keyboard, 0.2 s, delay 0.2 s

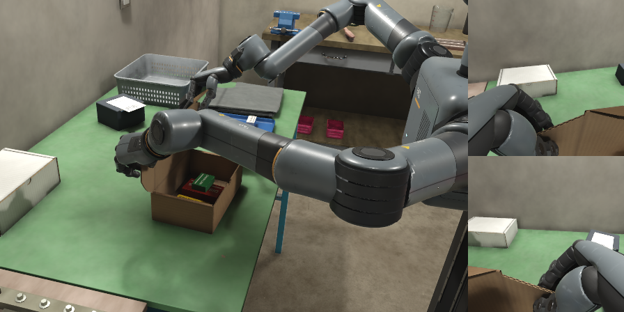R -78 502 1163, -25 82 -52, -90 0 44, 3, tips 17 34 124, 24 53 125, 6 54 125, -13 56 121. L -167 503 859, 10 82 57, 99 0 -16, 7, tips 17 -35 124, 25 -61 124, 6 -57 125, -14 -59 121. Base. Camera 1548, 2 49 87, 100 -5 0

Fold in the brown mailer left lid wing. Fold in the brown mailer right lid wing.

R> d7 f1 s3 e5 x3 thumb 2 16 -8 index -1 -9 -5 middle 0 -5 -3 L> d5 f1 s1 q6 x7 index 0 3 1 ring 0 -4 0
